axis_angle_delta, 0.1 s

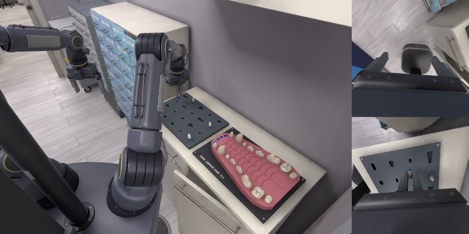R 593 -248 853, 0 0 -100, 61 -79 0, 10. L 456 134 955, 0 0 -100, 0 -100 0, 110. Base. Camera -257 -352 1454, 74 11 -66, 11 -99 -4

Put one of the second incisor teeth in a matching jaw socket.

right position: -4.3 -2.7 1.8; rotation: 0.00 0.01 -1.00 8.9; gripper: 0.0
left position: 0.0 0.0 0.0; rotation: -0.04 -1.00 0.04 0.1
base: 0.0 0.0 0.0
